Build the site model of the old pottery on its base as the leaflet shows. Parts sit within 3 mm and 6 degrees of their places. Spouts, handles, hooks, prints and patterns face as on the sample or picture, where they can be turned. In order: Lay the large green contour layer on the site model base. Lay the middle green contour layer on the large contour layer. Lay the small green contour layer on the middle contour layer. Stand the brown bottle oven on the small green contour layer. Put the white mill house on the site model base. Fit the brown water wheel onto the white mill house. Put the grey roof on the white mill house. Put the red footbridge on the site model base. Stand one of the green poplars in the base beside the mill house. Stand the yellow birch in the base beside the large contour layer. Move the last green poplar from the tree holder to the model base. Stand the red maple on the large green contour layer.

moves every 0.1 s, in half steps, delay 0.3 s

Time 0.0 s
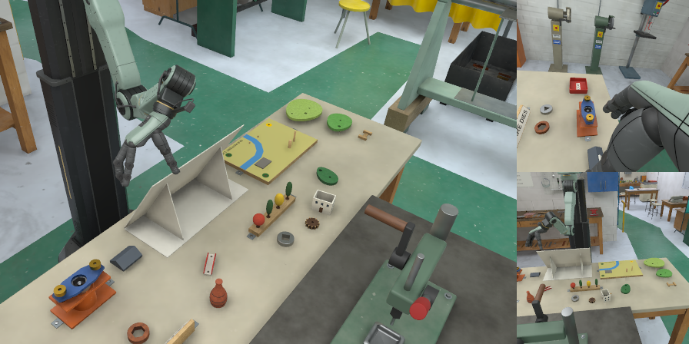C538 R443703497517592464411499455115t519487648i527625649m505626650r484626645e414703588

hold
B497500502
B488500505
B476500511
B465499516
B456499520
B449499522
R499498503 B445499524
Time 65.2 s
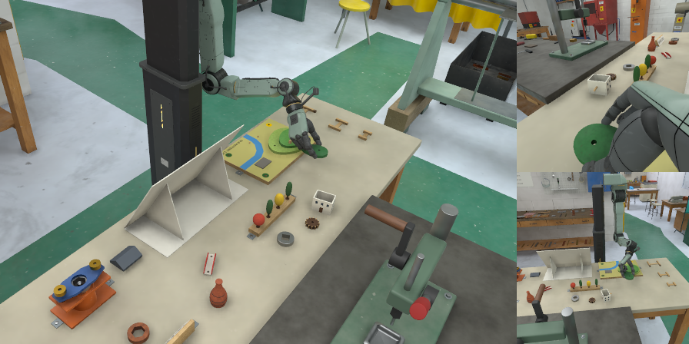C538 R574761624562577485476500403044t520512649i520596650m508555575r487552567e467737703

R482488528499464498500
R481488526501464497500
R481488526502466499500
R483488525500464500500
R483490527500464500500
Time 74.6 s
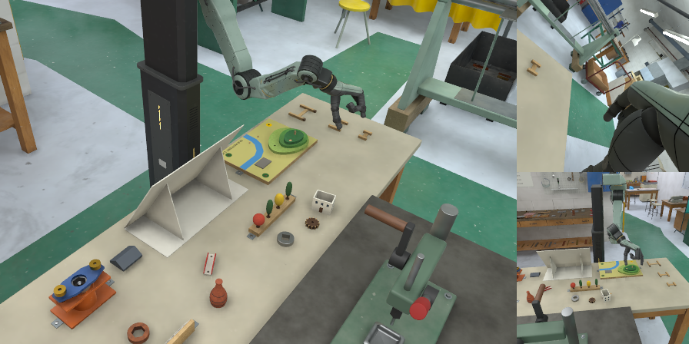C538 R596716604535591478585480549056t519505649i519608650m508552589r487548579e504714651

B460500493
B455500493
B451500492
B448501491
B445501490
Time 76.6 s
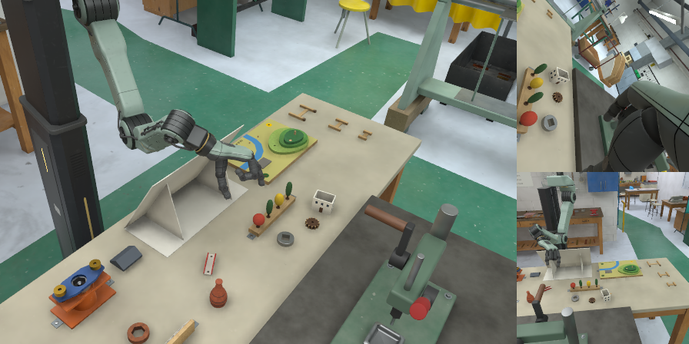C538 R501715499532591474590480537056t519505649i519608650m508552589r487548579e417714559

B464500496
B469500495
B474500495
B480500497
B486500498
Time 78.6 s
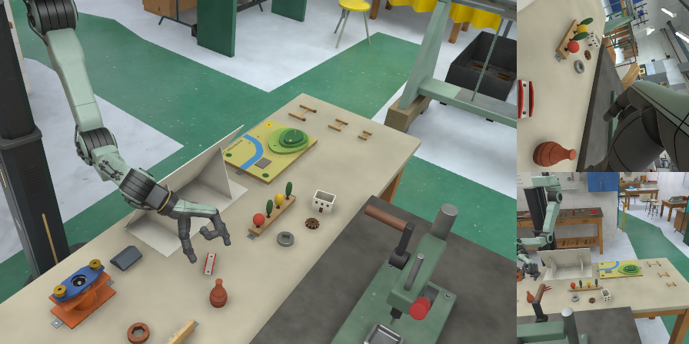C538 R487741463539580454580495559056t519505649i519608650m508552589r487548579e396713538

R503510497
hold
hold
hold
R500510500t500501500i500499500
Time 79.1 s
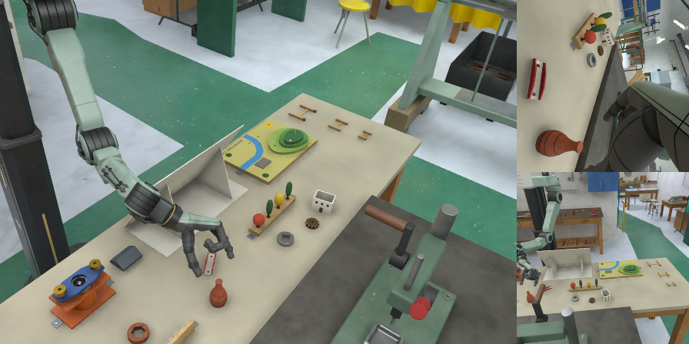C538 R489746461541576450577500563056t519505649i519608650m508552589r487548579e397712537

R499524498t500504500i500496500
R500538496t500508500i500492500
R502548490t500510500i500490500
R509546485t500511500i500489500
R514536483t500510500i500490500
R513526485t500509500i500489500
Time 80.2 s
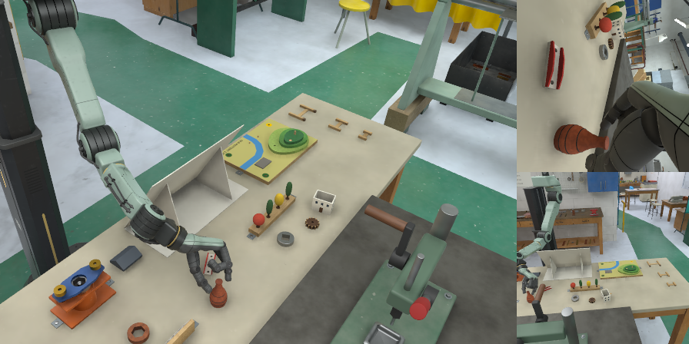C538 R492760456541576450577500563025t519525649i520588650m508552589r487548579e400707533

Rt500502500i500499500m500500501r500500501
Rt500503499i500496499m500501500r499500500
Rt499500501i499500501m500500501r500500501
Rt499503500i500497500
Rt500503500i501497500m500500501
Rt500505500i501495500
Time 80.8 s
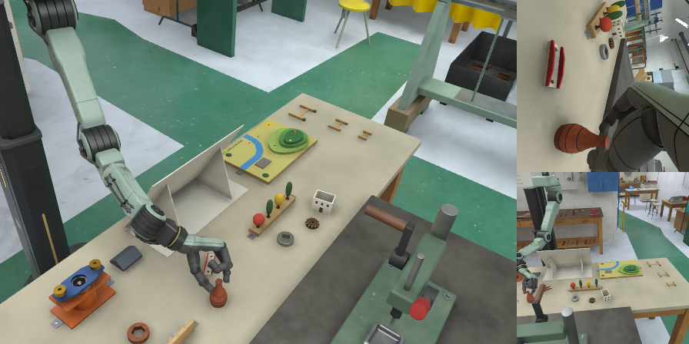C538 R492760456540577451577500563018t520530648i520581650m508552589r486548579e400707533

hold
Rt500504500i500496500
Rt500504500i500495500
hold
Rt500504500i499500500
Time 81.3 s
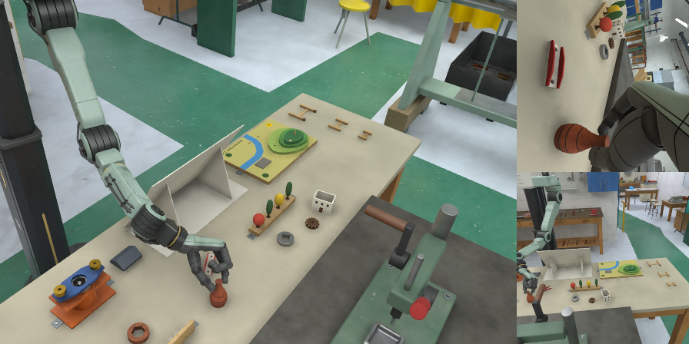C538 R492760456540577451577500563010t520535649i521576650m508552590r487548580e400707533

Rt500504499i500495499m500500499r500500499
Rt501510497i502489497m500500496r500500497
Rt502516495i503482494r500500496
Rm500500496r500500496
Rt502517495i503482494m500500496r500500497
Ri503483494m500500496r500500497
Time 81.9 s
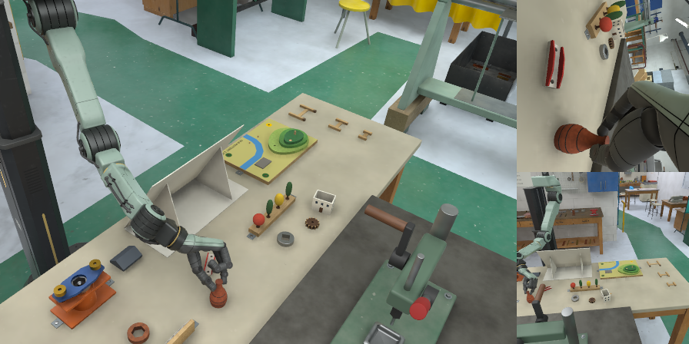C538 R492760456540577451577500563005t520538648i521573650m508553587r487549578e400707533

Rm500500496r500500497
Rt502518494m500500496r500501497
Rm500500496r500501497
R500498500
R502486499t502517495m500501497r500501497
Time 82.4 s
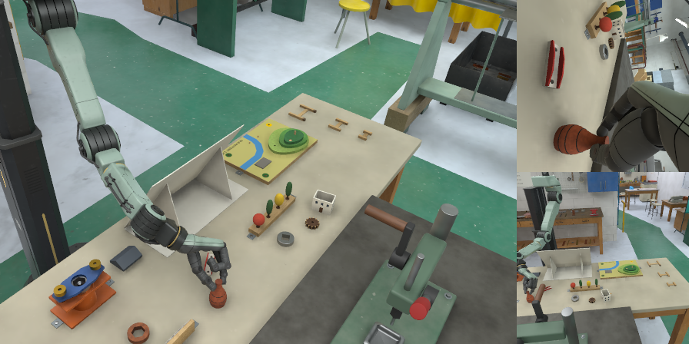C538 R492760456540577451577500563005t520539648i522572650m508553581r487549572e400707533

R503472501
R505454511
R510442522502498504500r500502499
R523440542503496507500
R534442564506496508500
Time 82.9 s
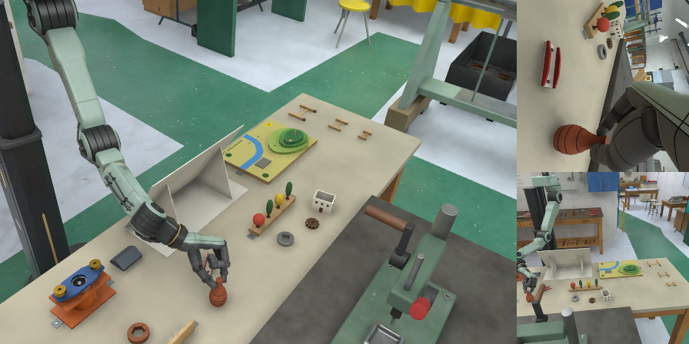C538 R493756456540577451577500563005t520539648i522572650m508554576r487550568e400708534

R540446576507496510500
R541448580505494511500
R542454586504496509500
R541460589504498505500
R539466594
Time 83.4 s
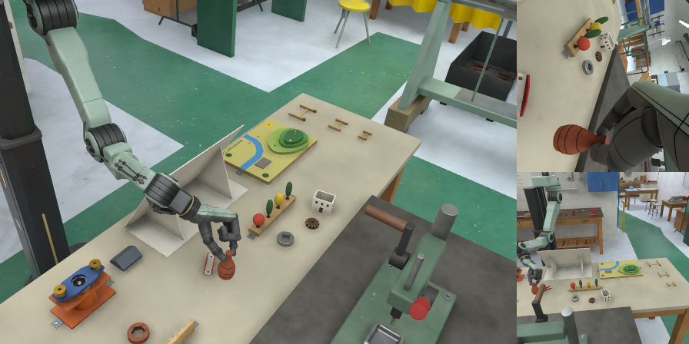C538 R500741472536582455575503566005t520539648i522572650m508554576r487552567e406708539

R540472596501500502500
R540476596
R540478596
R538482597499500498500
R538482597
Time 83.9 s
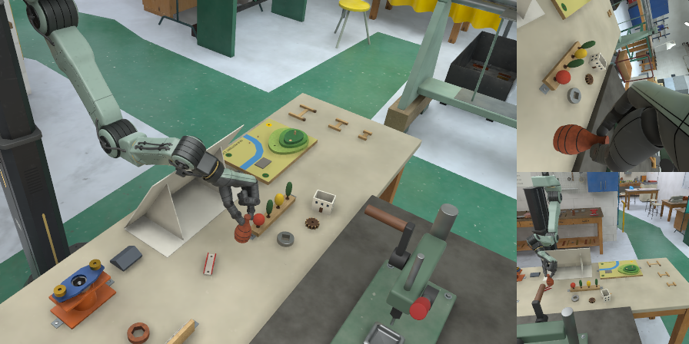C538 R511731497533584457574505567005t520539648i522572650m508554576r487552567e412712551

R536484598499500498500
R537486600499500498500
R535490600498502496500
R535492600
R533492601
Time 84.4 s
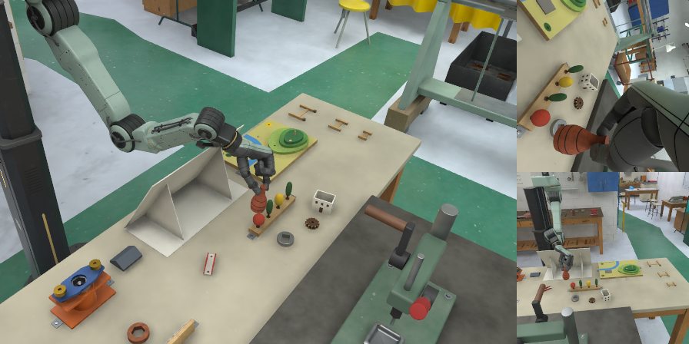C538 R522726524534583456575505566005t520539648i522572650m508554576r487552567e416715564

R533494601499500498500
R531498600500500496500
R530500603
R530500603
R530502603499500498500
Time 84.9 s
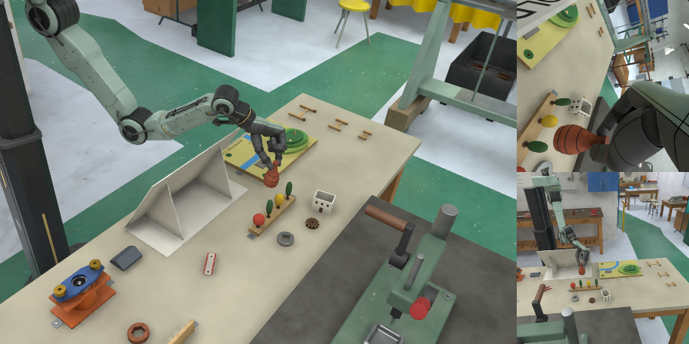C538 R531724552535582454576504565005t520539648i522572650m508554576r487552567e420716577

R527506602
R527508602501498497500
R525506603500498496500
R525508603
R525508603t503518494
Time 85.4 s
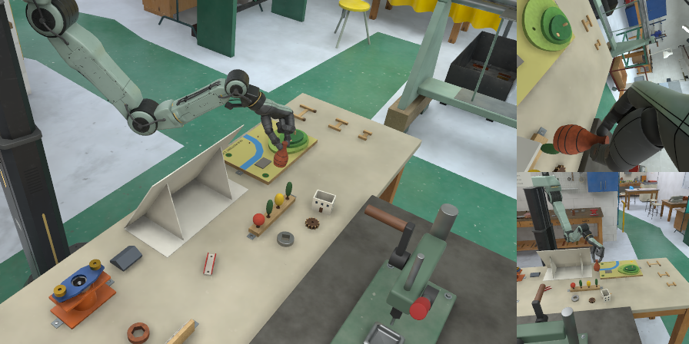C538 R540725580536581454576503565005t520539648i522572650m508554576r487552567e423715590

R525508603501500497500
R525510603500500496500
R526508604
R525510603498500496500
R525508603
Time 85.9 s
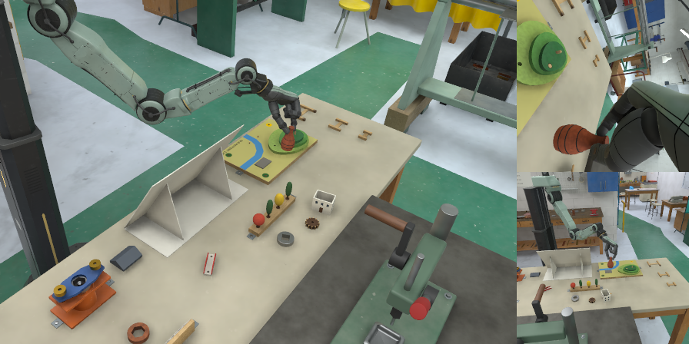C538 R547728609538580454576502565005t520539648i522572650m508554576r487552567e427711603

R525510603500500496500
R525510603499500494500
R523512599499502494500
R523514593500502496500
R518524571498500496500
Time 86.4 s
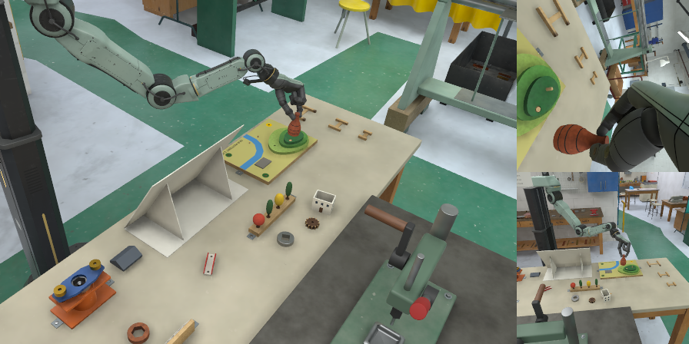C538 R554731637540579452576500564005t520539648i522572650m508554576r487552567e432702618

R511536545
R505536522501500497500
R502528506
R501516497
hold
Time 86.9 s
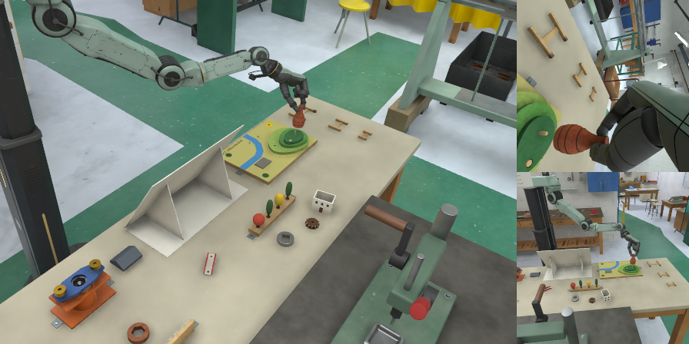C538 R559738657541577451577499563005t520539648i522572650m508554576r487552567e436693628

hold
hold
hold
hold
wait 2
R493502499
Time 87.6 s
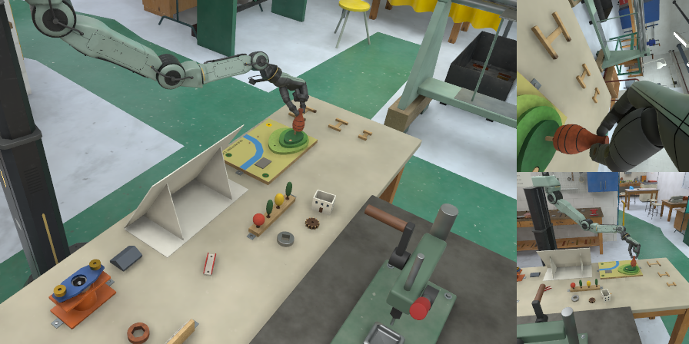C538 R559740657542577451577498563005t520539648i522572650m508554576r487552567e436693627

R488504498
R489504500
R491504500497500499500
hold
hold
hold
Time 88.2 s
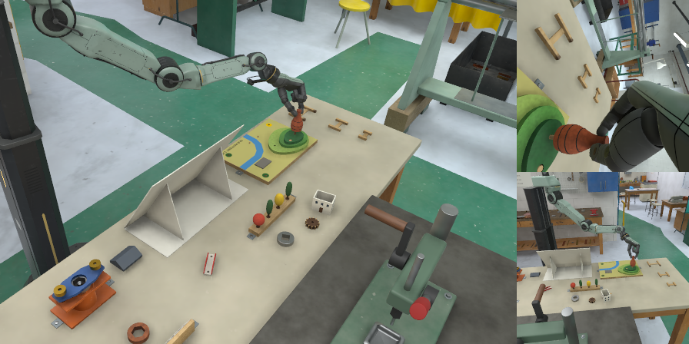C538 R557741657542576451577498564005t520539648i522572650m508554576r487552567e434696627

R497502499
R497506499502500499500
R498508501
R500508500
R500510500
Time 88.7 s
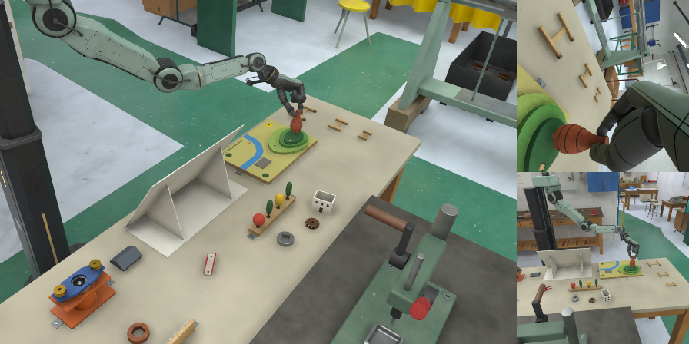C538 R557742657542576451577498564005t520539648i522572650m508554576r487552567e433697627

R500510500
R500508500
R500508500
R500508500
R500508500
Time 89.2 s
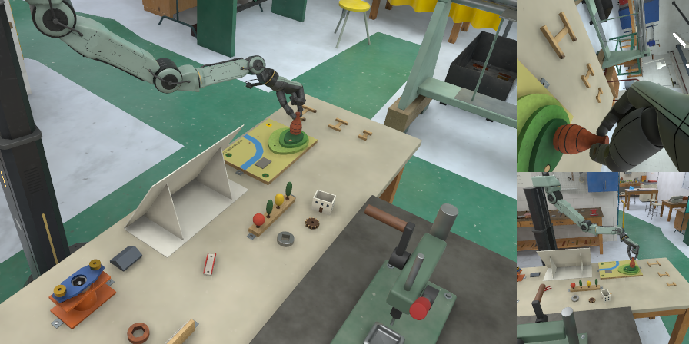C538 R557745657543576451577498564005t520539648i522572650m508554576r487552567e433697627

R500508500
R500508500
R500506500
hold
hold
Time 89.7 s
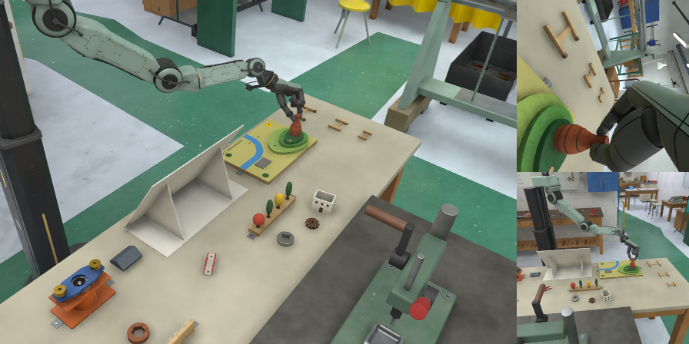C538 R557747657543576451577498564005t520539648i522572650m508554576r487552567e433697627

Rt502509498i501491498
Rt501500500i500499500
Rt500499500i500501500
hold
Rt500499500
Ri500501500
Rt500495500i499505500m500500501r500500501
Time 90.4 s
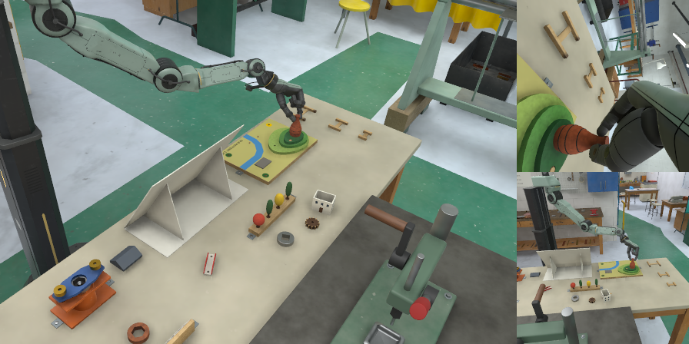C538 R557747657543576451577498564007t520537649i521574650m508554576r487552567e433697627

Rt500491500i498510499m500501504r500498505
Rt500489500i498511499m500500506r500499506
Rt500489500i499511500m500499509r500499506
Rt500490500i500510500r500499506
Rt500489500i500511500m500500503r500498505
Rt500489500i500511500m500500504r500498504
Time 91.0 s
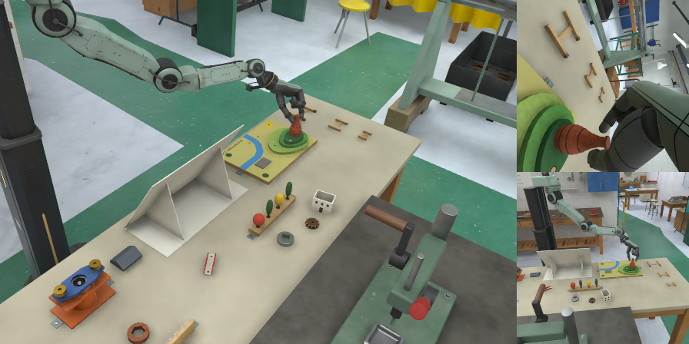C538 R557748657542576451577498564023t520527649i520585649m508554581r487551573e433697627

Rt500489500i500511500
Rt500489500i500511500
Rt500491500i500509500
hold
hold
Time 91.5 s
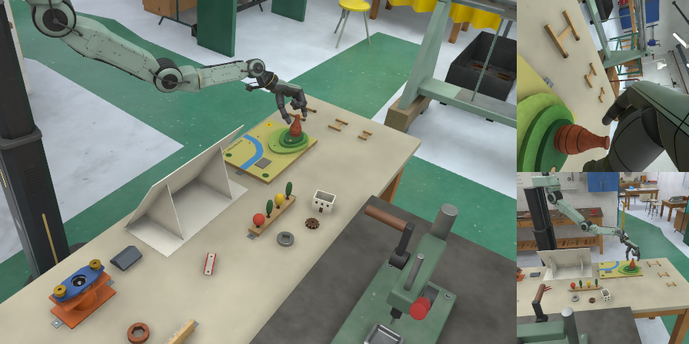C538 R557748657543576451577498564048t519510649i520602650m508553589r487548579e433697627

hold
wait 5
R498494501
R495482504
R491468508
R486456508500502500500
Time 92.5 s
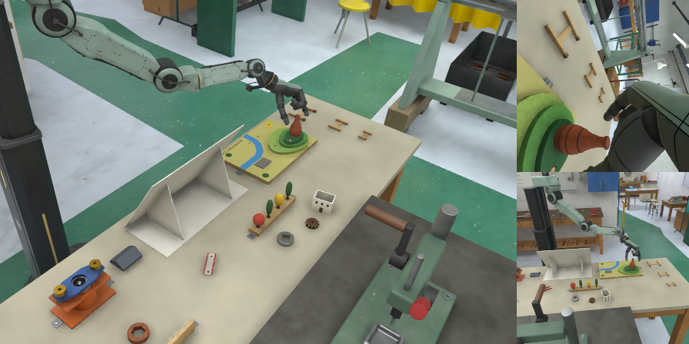C538 R557747657543576451577498564059t519503649i520609650m508553589r487548579e433697627

R483454496500504500500
R480462478500506500500
R474472455500508500500
R469478433498512501500
R465478419498514501500
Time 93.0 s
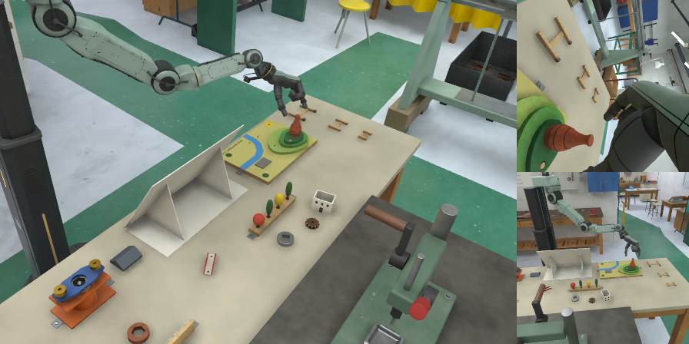C538 R553737656542576450579497562059t519503649i520609650m508553589r487548579e430701626

R461476416499516503500
R461476415499516503500
R462478414498516501500
R466480421498514501500
R470482432499512503500
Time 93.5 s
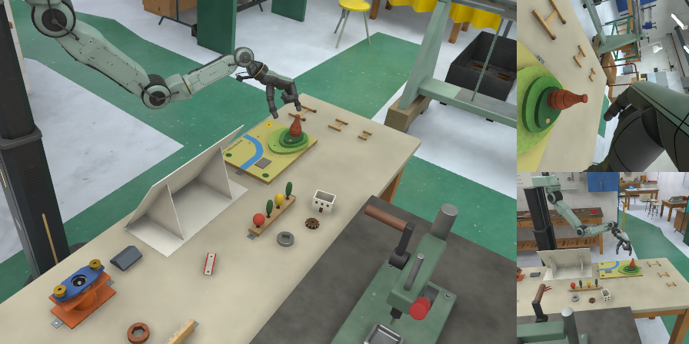C538 R542730635535577446585498552059t519503649i520609650m508553589r487548579e423711617

R478488449499510503500
R486492467498508501500
R492496482
hold
hold
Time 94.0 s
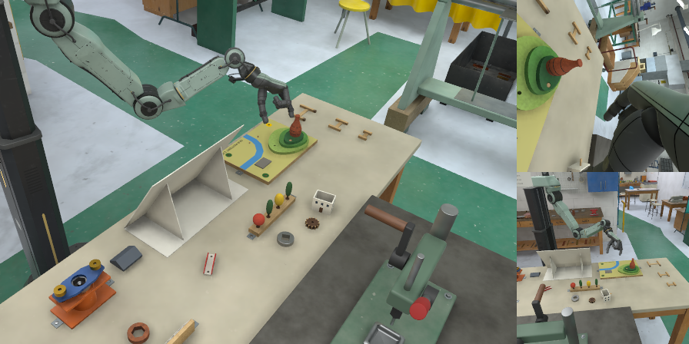C538 R535726619529577443590498544059t519503649i520609650m508553589r487548579e418716612

hold
B501500501
B506500502
B513500505
B521500508
B528500510
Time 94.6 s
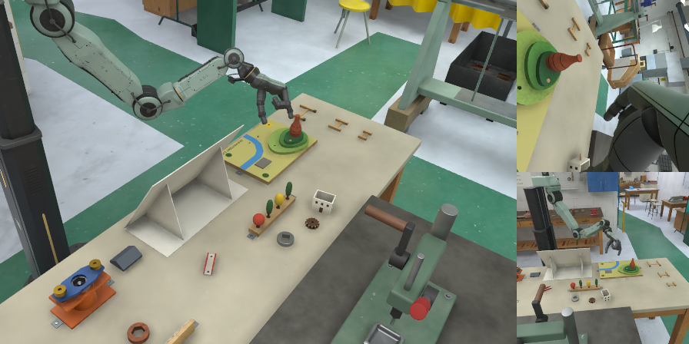C538 R535726618529576442590499543059t519503649i520609650m508553589r487548579e419716612

R503502503 B535500512
B540501515
B546501517
B550501516
B554501517
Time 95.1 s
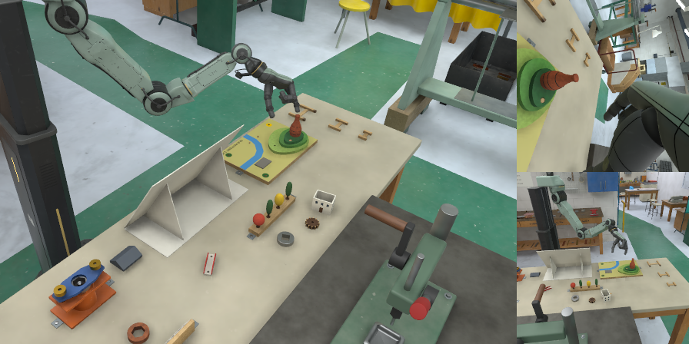C538 R544726634531576443589499546059t519503649i520609650m508553589r487548579e430716626

B558501520
R499500503 B561501521
B562501521
B562501522
R500500500 B563501522
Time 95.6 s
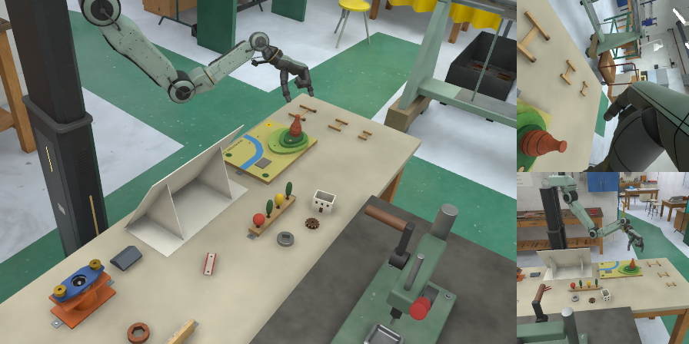C538 R562726669535576446585499552059t519503649i520609650m508553589r487548579e449716653

B562501522
B561501521
B558501520
B555501519
R498498496 B551501518
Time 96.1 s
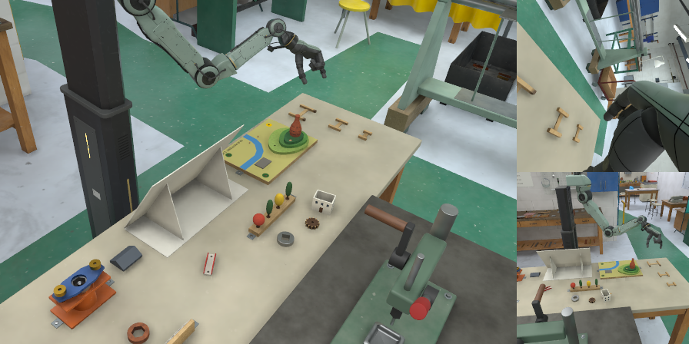C538 R579726710539576448581499559059t519503649i520609650m508553589r487548579e468716685

B546501516
B541501514
B535501511
B529501509
B522500506
